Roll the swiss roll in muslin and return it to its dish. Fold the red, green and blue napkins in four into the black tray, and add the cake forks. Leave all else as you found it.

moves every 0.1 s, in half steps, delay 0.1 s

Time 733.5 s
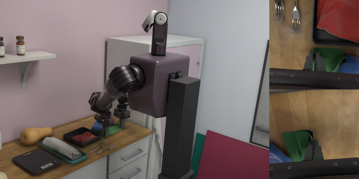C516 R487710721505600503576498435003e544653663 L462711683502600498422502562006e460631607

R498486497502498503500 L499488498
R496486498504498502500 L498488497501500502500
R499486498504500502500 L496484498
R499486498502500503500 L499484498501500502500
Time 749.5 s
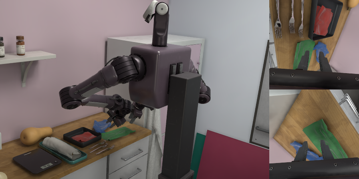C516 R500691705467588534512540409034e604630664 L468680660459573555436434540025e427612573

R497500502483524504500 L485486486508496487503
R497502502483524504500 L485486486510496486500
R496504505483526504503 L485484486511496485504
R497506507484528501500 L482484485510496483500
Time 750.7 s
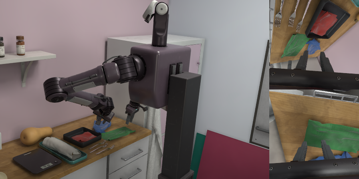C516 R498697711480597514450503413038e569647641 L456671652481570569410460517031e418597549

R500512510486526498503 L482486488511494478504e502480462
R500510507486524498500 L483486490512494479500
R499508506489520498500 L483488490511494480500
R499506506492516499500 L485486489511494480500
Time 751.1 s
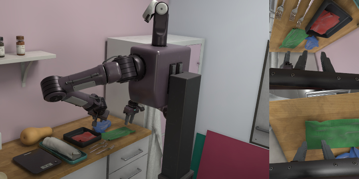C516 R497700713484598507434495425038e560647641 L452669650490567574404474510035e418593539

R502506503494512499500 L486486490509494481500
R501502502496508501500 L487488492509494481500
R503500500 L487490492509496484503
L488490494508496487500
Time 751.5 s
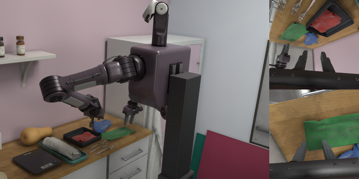C516 R497701714485599504428492431041e556647642 L448666648496562579401489504035e421590530

L491490494508496487504
L494492495506496488500
L495494496504498492500
L496496498503498493500
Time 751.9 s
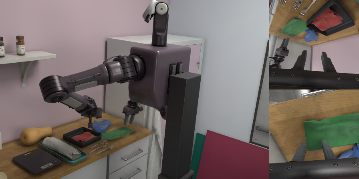C516 R497701714485599504428492431041e556647642 L446664647499558581400497501039e422589527

L499498498
hold
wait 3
R504500502 L506498501
hold
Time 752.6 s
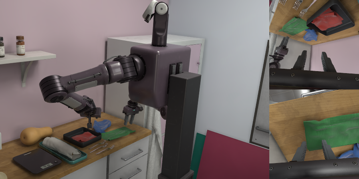C516 R497701714485599504428492431041e556647642 L445664647500558582400499500039e422589526

hold
hold
R503504500
R503510500
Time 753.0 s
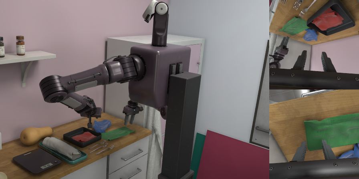C516 R497701714485599504429492431041e556647642 L445664647500558582400499500039e422589526

R504518502
R505524504
R507526503
R505526504
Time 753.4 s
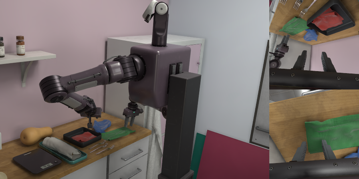C516 R498706715485599504429492431041e558647644 L445664647500558582400499500039e422589526

R504522502
R504518502
R503512500
R502508499
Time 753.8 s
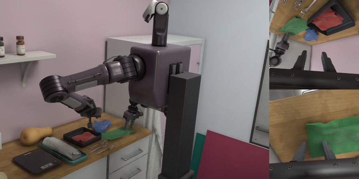C516 R498711716485599504428492431041e561647647 L445664647500558582400499500039e422589526

R502504499
R502504499
R502506499
hold
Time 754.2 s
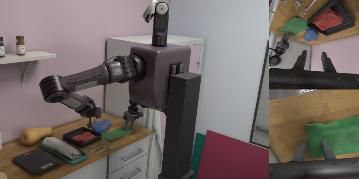C516 R498711716485599505428492431041e562647647 L445664647500558582400499500039e422589526

hold
R502506499498500501497
hold
R502506499498500501493
R500506497
hold
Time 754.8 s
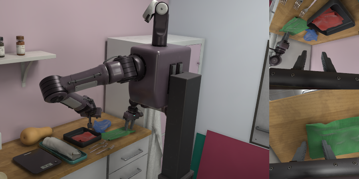C516 R498711716486599505428493431038e562647647 L445664647500558582400499500039e422589526

R495506493498500501496
R495506493498500501493
R494504492500500503493
R493504490500498503493
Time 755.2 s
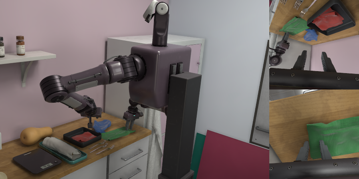C516 R498711716486599505428493431028e562647648 L446664647500558582400499500039e422589526

R493504490
R493504490498500501495
R493504490
R493504490497500502496
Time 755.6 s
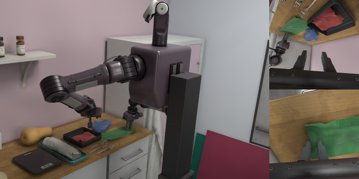C516 R498712715486599505428494431017e563647648 L446664647500558582400499500039e422589526

R493502490
R494502492500500503495
R495502493
R498502494498500501497
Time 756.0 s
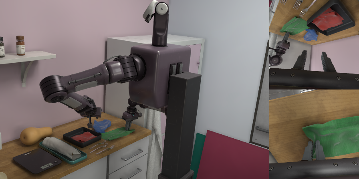C516 R496712714485599505428493431007e562647647 L445664647500558582400499500039e422589526

hold
R500502497
R499502496500500500500
R499502496500500500497
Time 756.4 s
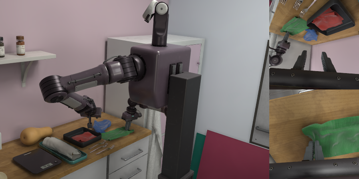C516 R496712713485599504428492431004e562647647 L445664647500558582400499500039e422589526

hold
hold
R500502497500500500504
hold
hold
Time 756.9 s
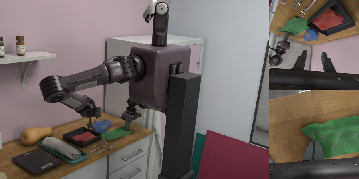C516 R495711713485599504428492431004e562647647 L445664647500558582400499500039e422589526

hold
R502500499
R502498499
R503496500
R503494500
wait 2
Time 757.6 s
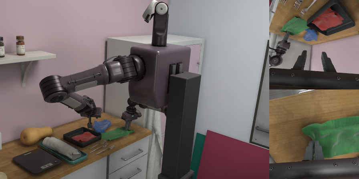C516 R495711713485599504428492431003e562647646 L445664647500558582400499500039e422589526

R502498499
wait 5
R502496499
R500492497502500499500
R500488497503500498500
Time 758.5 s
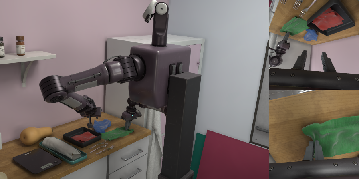C516 R495711713485599504428492431003e562647646 L445664647500558582400499500039e422589526

R500486497503500498500
R499482496503500498500
R498482494503502498500
R499482496505502497500
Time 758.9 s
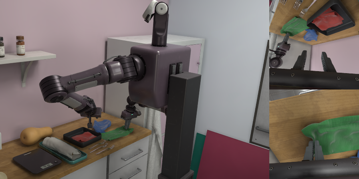C516 R495708712487599507428495430003e563647646 L445664647500558582400499500039e422589526

R502484496
R500488497503500498500
R500492497
hold
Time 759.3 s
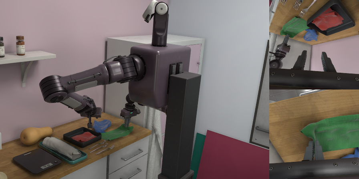C516 R494704711489599509428499431003e564647646 L445664647500558582400499500039e422589526

hold
hold
R499496498 L500498497
R497492495502500499500 L499498496
R494486492504498495500 L497496492
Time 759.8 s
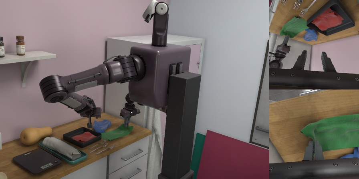C516 R494704711489599510428499431003e564647646 L445664647500558582400499500039e422589526

R494484487504498495500 L495494486
R489480484505498497500 L490494482
R486478480507498495500 L489494481
R485478479508498494500 L488494479
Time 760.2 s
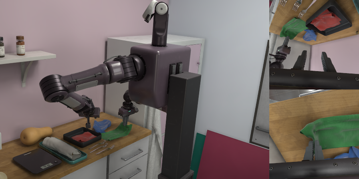C516 R491700708493599513429504430003e565647647 L443663644500558582400499500039e423587523

R484478477507498493500 L487494478
R485480479507498493500 L486492476
R483482480508498494500 L487492475
R483486480507500495500 L487492475
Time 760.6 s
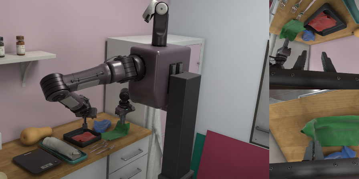C516 R487695703498598519430512429003e567647651 L440662639500558582400499500039e425585518

R486492480505500494500 L486492476
R487496482505498494500 L486492476
R489498484507498495500 L487494478
R489498484507498495500 L491494480
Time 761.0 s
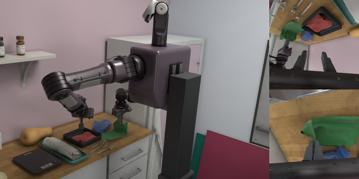C516 R483694699502597525432520430003e567646657 L436660633500558582400499500039e429581511

R489500484504498495500 L492494481
R489500484504500495500 L491494484
R489500484507500495500 L494494487
R490500485507498495500 L496496491
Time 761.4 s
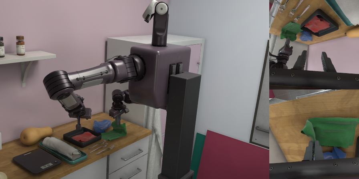C516 R480694695506595529433526430003e564645661 L433659629500558582400499500039e432579507

R488500486504498495500 L499498496
R489502484504498495500 L502498499
R489502484507500495500
R490500485507500495500
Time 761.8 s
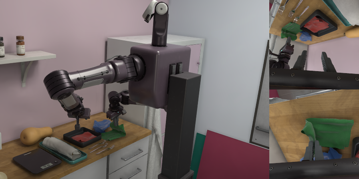C516 R478694692509594532435530430003e562644663 L433659628500558582400499500039e432579507

R491500487505498494500
R490502485504498495500
R490506485505500497500
R490508485507500495500
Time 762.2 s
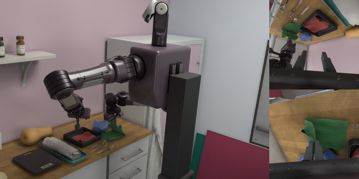C516 R475695689513592536437536431003e558643666 L433659628500558582400499500039e432579507

R490510485505498494500
R490510485505498494500
R491512487507500495500
R491514487505500497500
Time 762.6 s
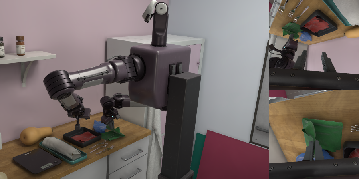C516 R471698685517589542439543433003e551642668 L433659628500558582400499500039e432579507

R492514489504498495500 L504498499
R494514487504498495500
R495514489505500497500
R496514491505500497500
